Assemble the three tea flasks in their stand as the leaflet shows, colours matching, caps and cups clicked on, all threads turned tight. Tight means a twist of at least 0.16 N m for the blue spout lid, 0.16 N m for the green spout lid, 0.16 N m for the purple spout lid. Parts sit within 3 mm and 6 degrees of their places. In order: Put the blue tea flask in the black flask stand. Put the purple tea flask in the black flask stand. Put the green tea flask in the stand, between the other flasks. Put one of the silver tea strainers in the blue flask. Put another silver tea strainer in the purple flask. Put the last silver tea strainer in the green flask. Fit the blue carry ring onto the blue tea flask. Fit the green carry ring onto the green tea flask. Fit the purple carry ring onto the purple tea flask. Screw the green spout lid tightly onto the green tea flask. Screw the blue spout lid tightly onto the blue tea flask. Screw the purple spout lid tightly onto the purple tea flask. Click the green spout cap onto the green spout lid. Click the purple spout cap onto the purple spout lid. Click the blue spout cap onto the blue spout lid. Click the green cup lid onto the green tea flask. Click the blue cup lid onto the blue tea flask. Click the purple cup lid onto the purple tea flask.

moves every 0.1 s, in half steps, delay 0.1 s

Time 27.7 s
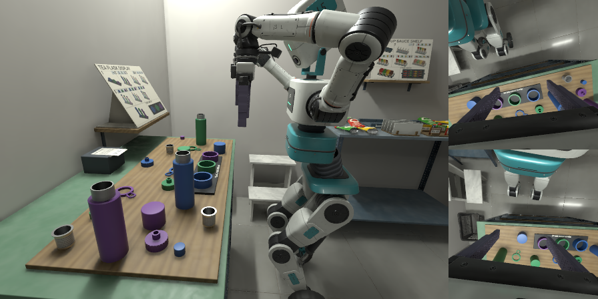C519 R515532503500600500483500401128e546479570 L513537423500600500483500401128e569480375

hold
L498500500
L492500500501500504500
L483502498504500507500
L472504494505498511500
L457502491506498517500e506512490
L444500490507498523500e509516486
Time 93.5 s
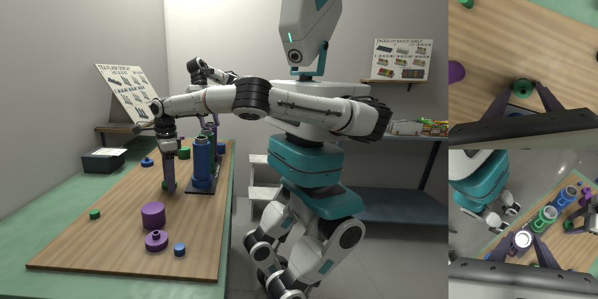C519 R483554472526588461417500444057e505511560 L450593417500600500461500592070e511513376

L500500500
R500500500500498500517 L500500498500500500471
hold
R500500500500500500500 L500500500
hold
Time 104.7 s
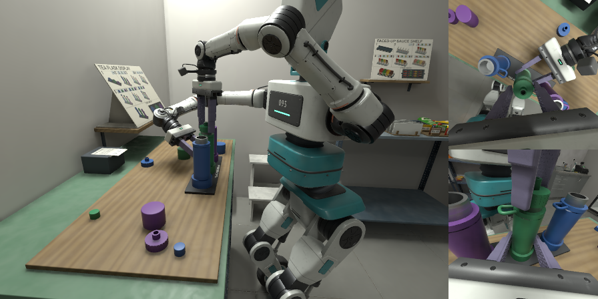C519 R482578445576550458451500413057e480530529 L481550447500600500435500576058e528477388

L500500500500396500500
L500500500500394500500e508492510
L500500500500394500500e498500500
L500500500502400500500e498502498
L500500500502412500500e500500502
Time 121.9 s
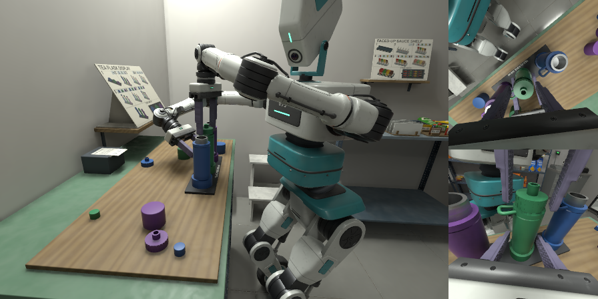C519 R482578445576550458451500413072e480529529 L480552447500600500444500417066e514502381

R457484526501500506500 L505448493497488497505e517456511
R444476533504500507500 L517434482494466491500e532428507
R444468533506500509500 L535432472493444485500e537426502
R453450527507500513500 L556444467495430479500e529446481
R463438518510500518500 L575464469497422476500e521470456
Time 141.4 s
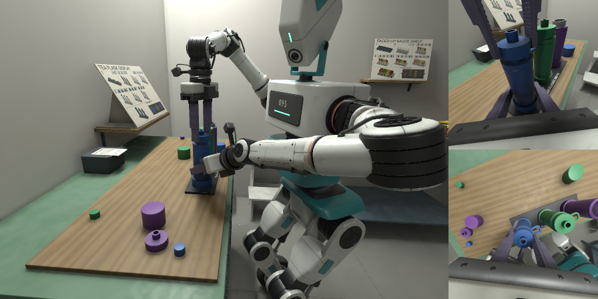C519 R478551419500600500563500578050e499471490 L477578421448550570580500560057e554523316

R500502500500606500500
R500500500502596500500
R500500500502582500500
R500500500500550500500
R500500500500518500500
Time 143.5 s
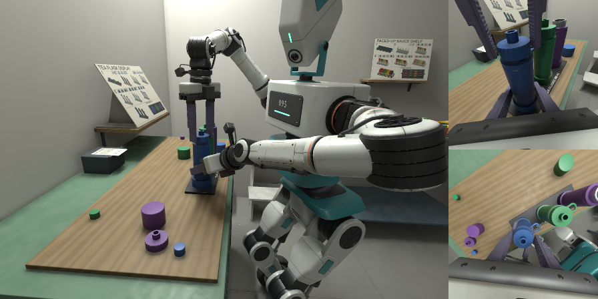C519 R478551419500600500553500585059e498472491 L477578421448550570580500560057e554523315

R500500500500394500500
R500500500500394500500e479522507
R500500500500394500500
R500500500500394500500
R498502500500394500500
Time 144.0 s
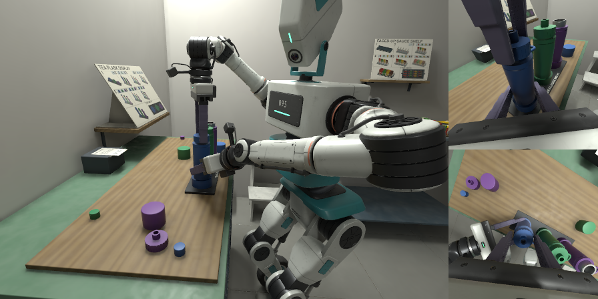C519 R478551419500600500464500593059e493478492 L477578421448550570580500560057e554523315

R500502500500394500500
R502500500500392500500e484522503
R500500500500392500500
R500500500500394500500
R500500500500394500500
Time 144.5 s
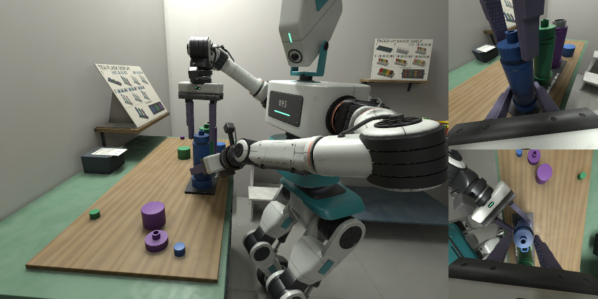C519 R478551419500600500400500508059e486487494 L477578421448550570580500560057e554523315

R500500500500394500500
R500500500500394500500e489520498
R500500500500394500500
R500500500502394500500
R500502500502394500500
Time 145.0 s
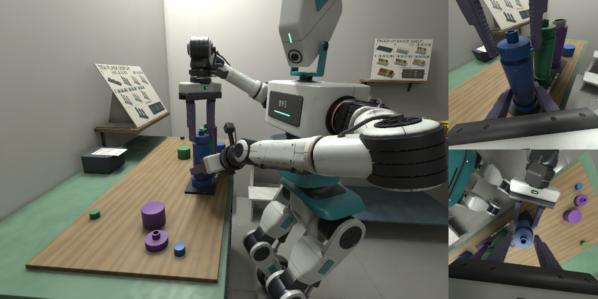C519 R478551419500600500433499426059e483492494 L477578421448550570580500560057e554523315

R500502500500392500500e491516498
R500500500500392500500
R500500500500394500500
R500502500500394500500
R500500500500394500500
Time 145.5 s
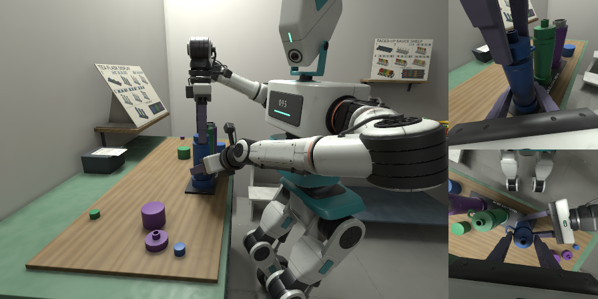C519 R478551419500600500538500408059e480499493 L477578421448550570580500560057e554523316

R500500500502394500500e497512495
R500500500502394500500
R500500498500398500500
R500500500500408500500
R500500500500432500500
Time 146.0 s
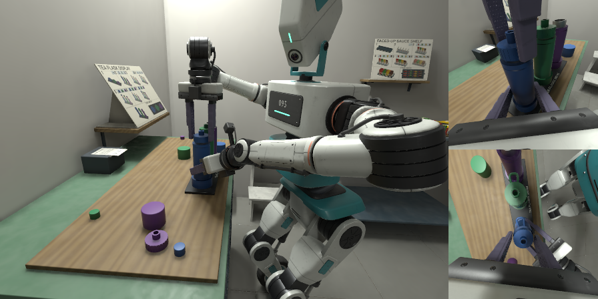C519 R478551419500600500596500471059e479502492 L477578421448550570580500560057e554523315

R500500500500468500500
hold
hold
R500500500500500500487
hold
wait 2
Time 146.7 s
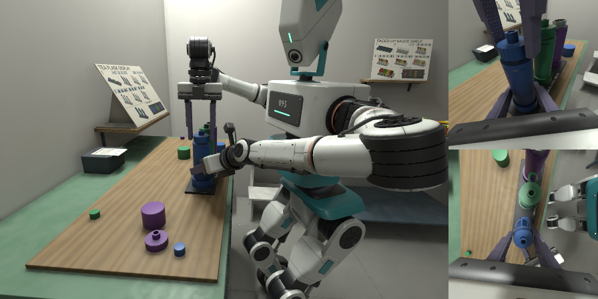C519 R478551419500600500600500493059e479504491 L477578421448550570580500560057e554523315

hold
hold
R500500500500516500494
R500502500500548500500
R500502500500576502500
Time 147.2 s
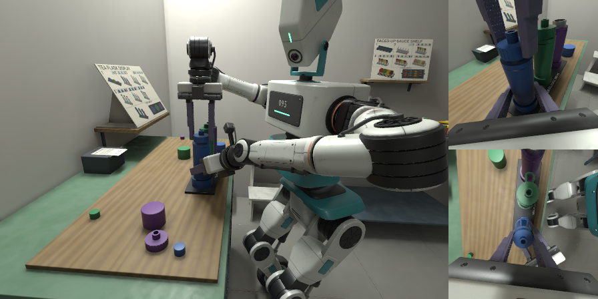C519 R478551419500600500597500477050e479503491 L477578421448550570580500560057e554523315

R500502500500596502500e507476505
R500502500500604500500e512466508
R500502500500608500500
R500502500500608500500
R500502500500608500500
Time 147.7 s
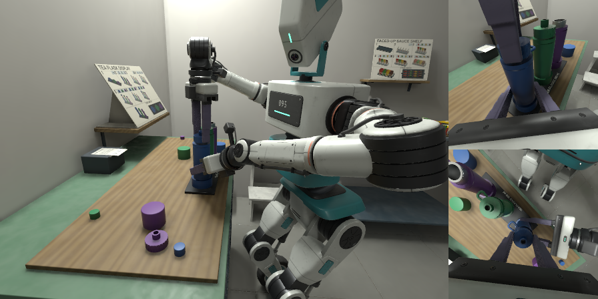C519 R478551419500600500544500410050e481498493 L477578421448550570580500560057e554523315

R500502500500608500500e510474500
R500502500500606500500
R500502500500606500500
R500502500502608500500
R500502500502608500500
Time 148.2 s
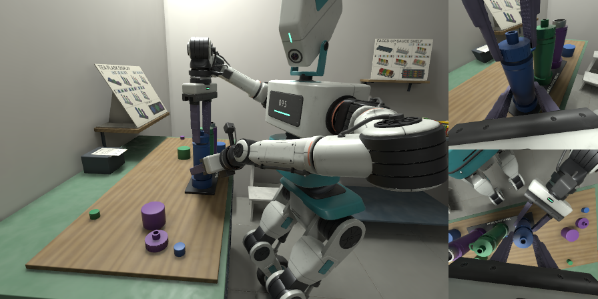C519 R478551419500600500447500415050e483492494 L477578421448550570580500560057e554523316

R500502500500608500500e515474501
R500502502500608500500
R500502500500606500500
R500502500502606500500
R500502500500608500500
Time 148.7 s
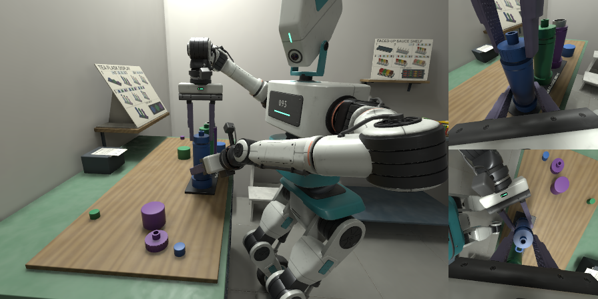C519 R478551419500600500401500512050e487485493 L477578421448550570580500560057e554523316

R500502500500608500500
R500502500500608500500
R500502500500608500500
R500502500500606500500
R500502500500606500500
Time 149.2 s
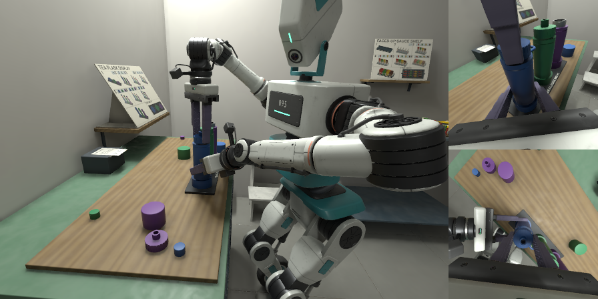C519 R478552419500600500450500587050e491480493 L477578421448550570580500560057e554523316

R500502500500608500500
R500502500500608500500e528470490
R500502500500608500500
R502502500500608500500
R500502500500606500500
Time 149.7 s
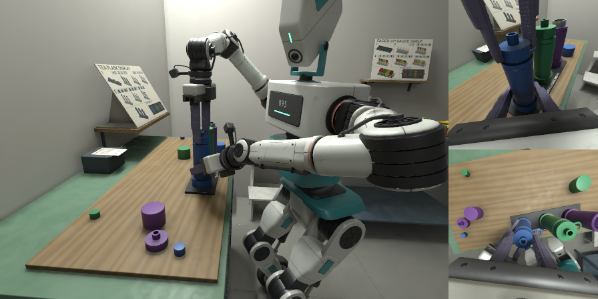C519 R478552419500600500549500587050e498473491 L477578421448550570580500560057e554523316

R500502500500606500500
R500502500502608500500
R500500500502596500500
R500500500500570500500
R500500500500542500500
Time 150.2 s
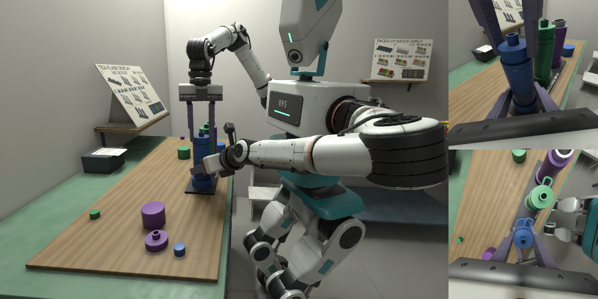C519 R478552419500600500600500507050e507466486 L477578421449550570581500559057e554522316

R500500498500520500500
hold
hold
R498500500500502500516 L498500498500498500515
hold
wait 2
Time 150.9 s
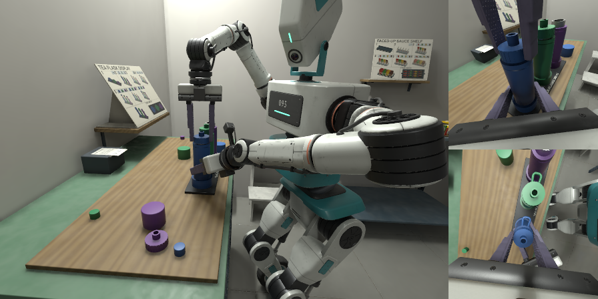C519 R478552419500600500600500500050e507466485 L477578421449550570581500559057e553522316

hold
hold
hold
hold
R500476502500488500500 L512492481498500498500
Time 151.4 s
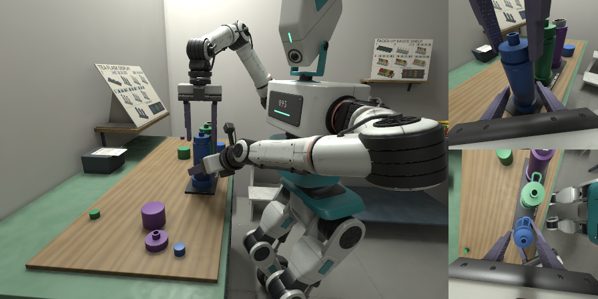C519 R478552419500600500600500499067e507465485 L477578421448550570580500560072e554523316

R500450500500474500500 L526486461495500497500
R502424500500460500500e508492508 L536478449493498497500e561468478
R502412500500454500500 L537472447493500495500e573486476
R502424500500460500500 L533458456490500490500
R500448500500472500500 L524444468485500487500
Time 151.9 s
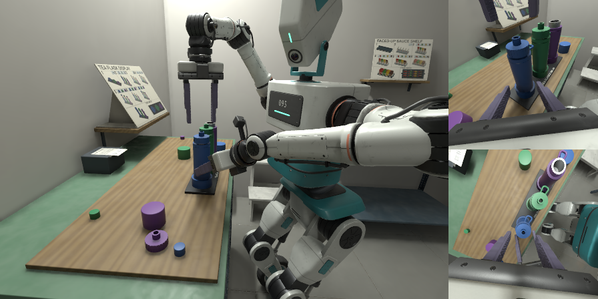C519 R478534419500600500596500529067e509464488 L485573409450555567580500560072e566516311

R498474500500484500500 L514438470481502486500
R498492500 L509438465478502484500
L498436451473500481500
L489430439466500477500
L485422430461500472500e461424535
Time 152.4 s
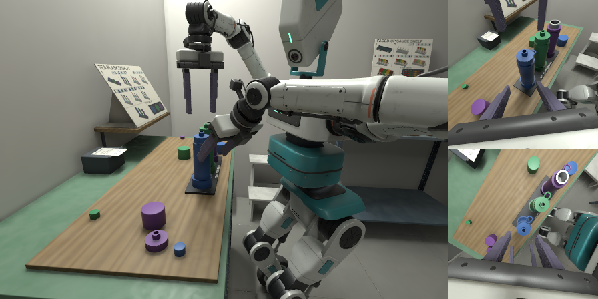C519 R478529419500600500592500539067e509464488 L487553396462577550580501560072e570504313

L484418426461500470500e453418547
L487422431463500473500
L489434441468500476500
L493450457476500483500
L494468471483498489500
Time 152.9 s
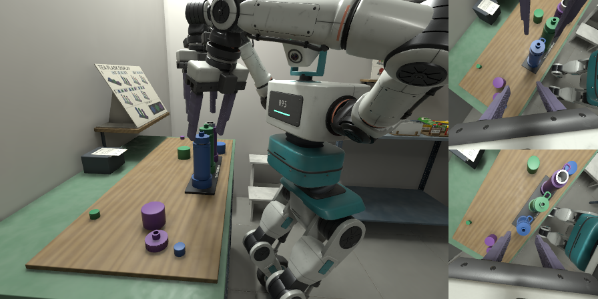C519 R478529419500600500592500539067e509464488 L484535380481595527581499559072e560489323

L497484484491498496500
L499496494496500499500
hold
L498500500
B500500499
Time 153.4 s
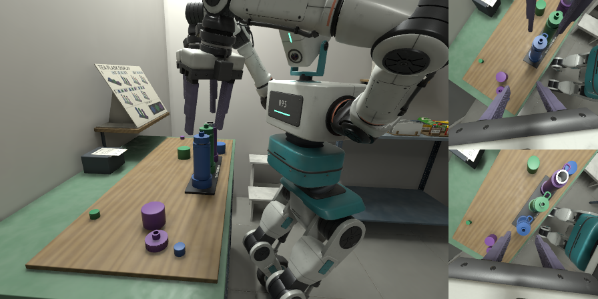C519 R478529419500600500592500539067e509464488 L484532377484597521580500560072e557486327

B500500491
B500500475
R500500502 L498500502 B500500458
B500500446
R498500502 L498500502 B500500438
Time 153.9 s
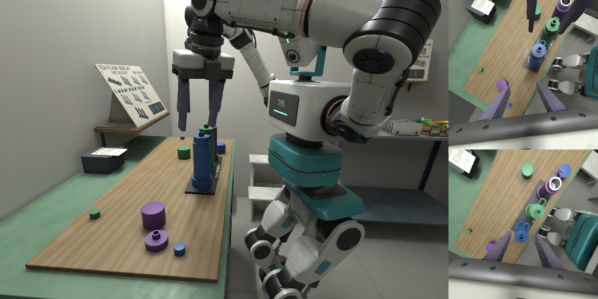C519 R476529431500600500596500528067e514464496 L476532389487597523587500550072e543486331

R500500502 B500500435
B500500437
B500500444
B500500456
R500500498 B500500471
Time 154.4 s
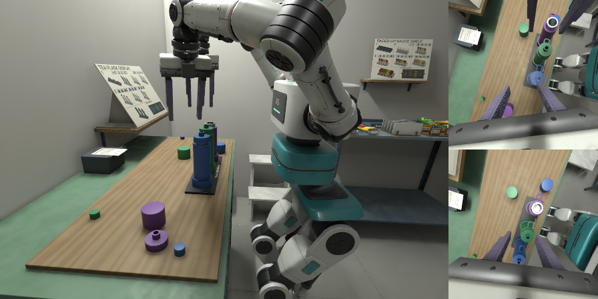C519 R475529454500600499600500508067e525464508 L467532413492597525595500531072e522486340

hold
R499500496 L501500496
hold
hold
R500500502
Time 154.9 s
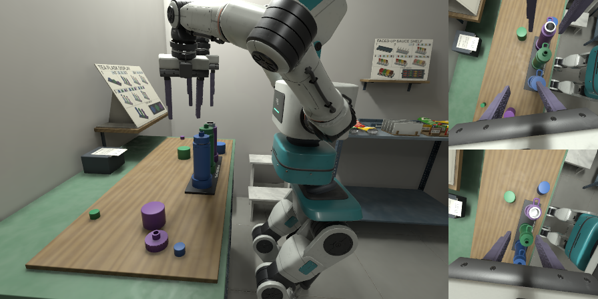C519 R475529457500600500600500504067e527464511 L466532416493597525596500528072e517486343

L500500502
hold
hold
L498516480498494498500
L492534455496486499500
L488552429493476497500
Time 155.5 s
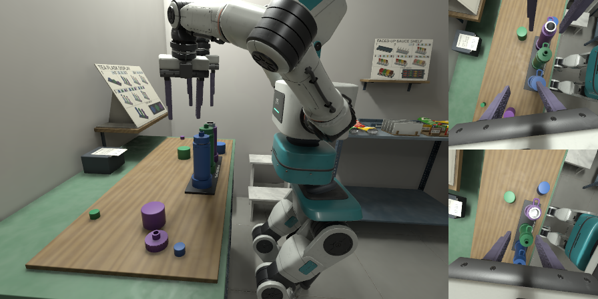C519 R475529457500600500600500504067e528464511 L466534415492597524596500529072e517486342

L487566411491470496500
L486576399489466494500e525532456
L485578395489464494500e526532459
L487578394490464494500e523534464
L487580394490466492500
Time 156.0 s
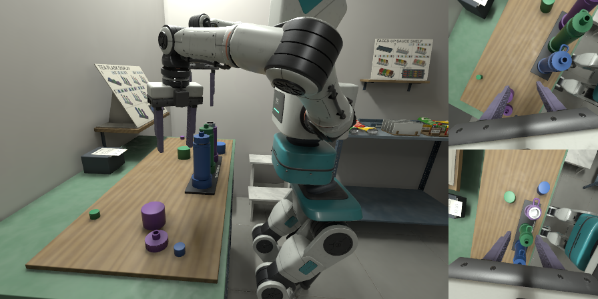C519 R475529457500600500600500504067e528464511 L462552390491599514583500555072e523495331

L487578394490466492500
L487578396490464492500
L488574400490466492500
L490568408492470492500
L493552430494476493500
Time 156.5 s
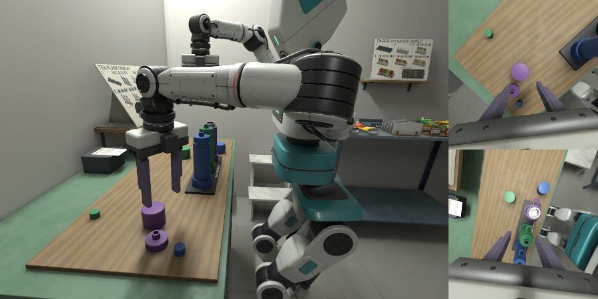C519 R475529457500600500600500504067e528464511 L459574361497600503561499580072e527505323

L494536452495484497500
L497516476496492499500
L499504494
hold
hold
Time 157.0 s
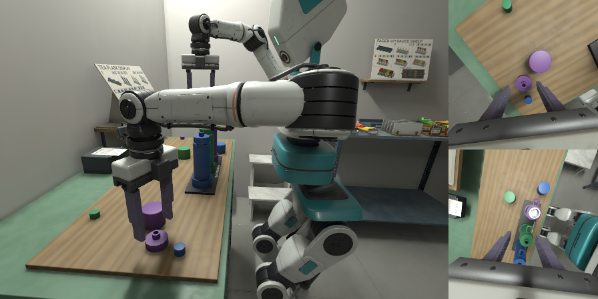C519 R475529457500600500600500504067e528464511 L458582350500600500549500587072e527509322

L500518502
L500536502
L502544500
L500542500e501526494
L500532502
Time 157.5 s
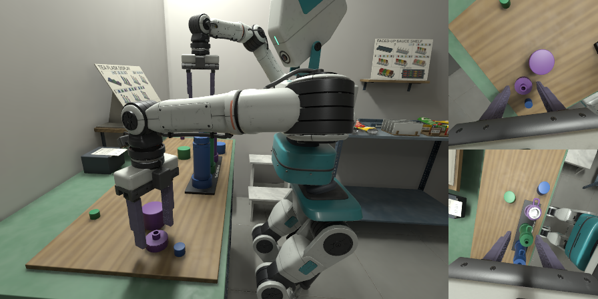C519 R475529457500600500600500504067e528464511 L458588350500600499549500587072e527511322

L500520500
L500508500
L500504500
hold
L500500500500500500468
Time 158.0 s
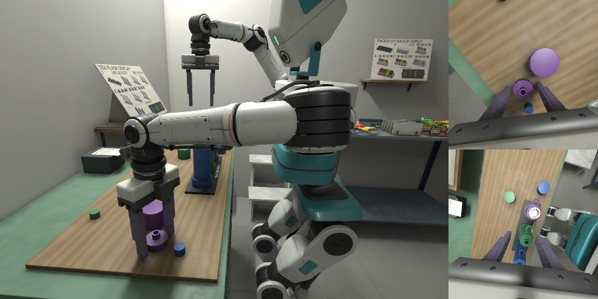C519 R475529457500600500600500504067e528464511 L458594350500600500549500587072e526514322

hold
hold
hold
hold
hold
hold
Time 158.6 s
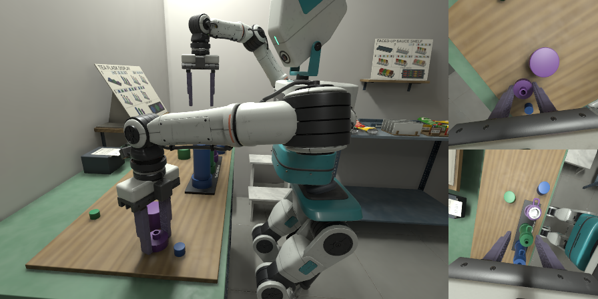C519 R475529457500600500600500504067e528464511 L458594350500600500549500587050e526514322

hold
R504490509506484501506 L500472500
R507480521511464502500 L500440502500498500500
R511470532517444504500 L504420518500490500500
R513464542522428507500 L505414542500478500500
R512462546523420511500 L506414572500462500500
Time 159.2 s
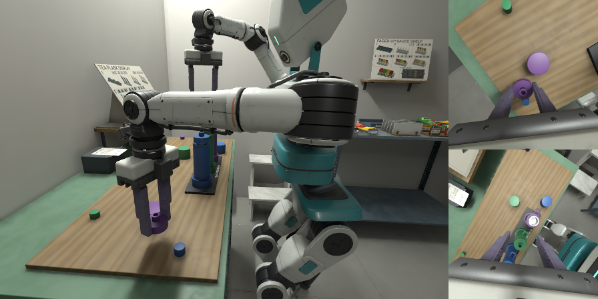C519 R477523463494599511590501543073e530462513 L458578355499600500542500591050e527509322

R510464547524416515500 L507418597500448500500
R510470545521414520500 L500426611500440498500
R509474541517416523500e549492581 L495436616502436498500e454444561
R509480539511416524500e535514603 L492442621502434500500
R510486535508414525500e525540622 L492446621500434502500
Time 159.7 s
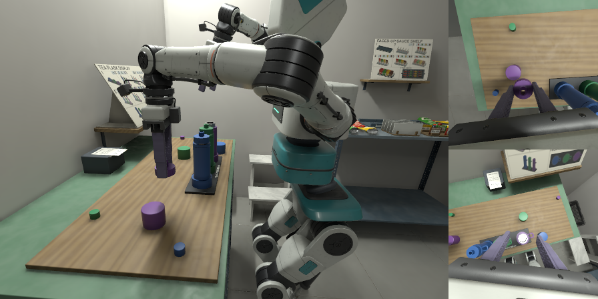C519 R479516474466593513538500593073e539460527 L458560381500600500493500600050e518499333

R509496533504416528500e527560631 L494450624500434502500
R513502530500416527500e533578632 L501452625502432500500
R516514527493414526500e537602633 L511454625502430500500
R518530527489416525500 L523458622502430502500
R520550526486420521500 L534464617500432502500
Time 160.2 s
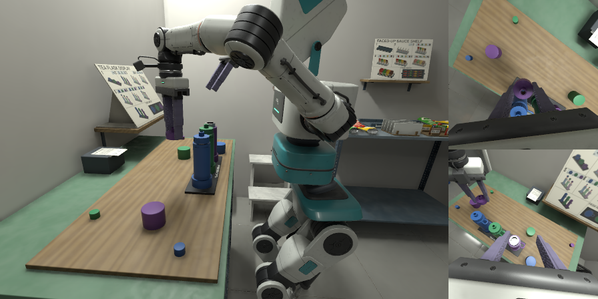C519 R483517483446580474458500591073e547479563 L459546415500600500434500575050e508485357

R524568523485422518500 L542468609502434500500
R523592520485432516500 L551472610502432500500
R520614518484444512500 L557476612502430500500
R515626513489460506500 L560482616502428500500
R510626508493476506500 L560488616502428500500e530470598
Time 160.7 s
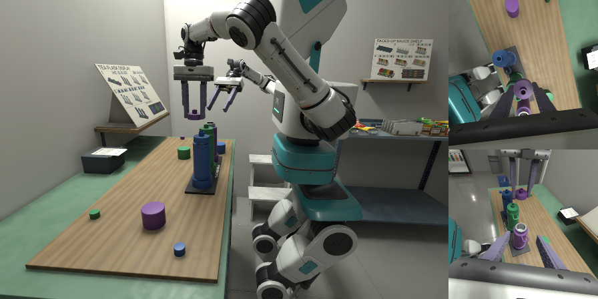C519 R488541489464566434412501548073e562516584 L472538447500600500402500519050e509474380

R504614499495488505500 L551504610502432500500
R498600492493494504500 L538522600502440500500e529490594
R491586479489498505500 L524536571502458500500e533490577
R485574470485500507500 L511542539502478500500e532490552
R480554455487500507500e458496495 L503530514502490500500e518494525
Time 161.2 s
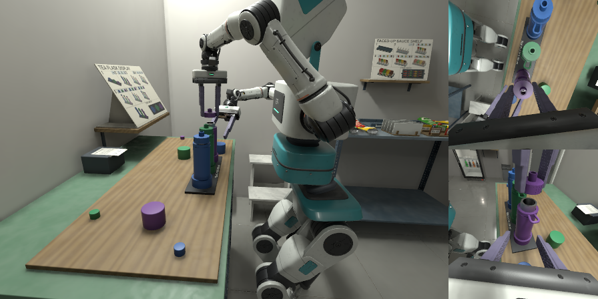C519 R488572485467556424408500540073e566526585 L483544473500600500406500466050e519468408

R473536442491502504500e430486489 L498512502
R471524443493502504500
R477518452495500503500
R485508470
hold
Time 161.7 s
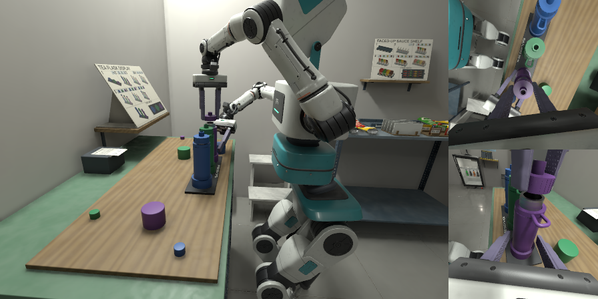C519 R482579472466550421408500540073e551524582 L482546474500600500406500465050e519468409

hold
R500500500
hold
R500500500500500500473 L500500500
hold
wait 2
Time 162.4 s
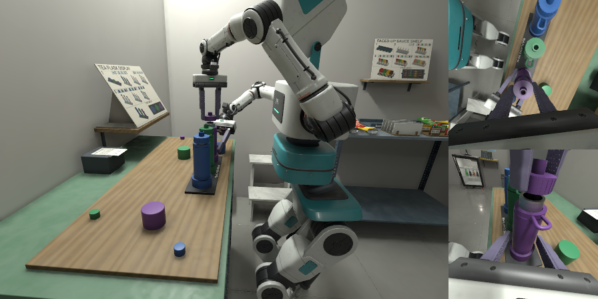C519 R482579471465550421408500540073e549523582 L482546473500600500406500465050e519468409

hold
hold
hold
hold
L500510500
L500520500
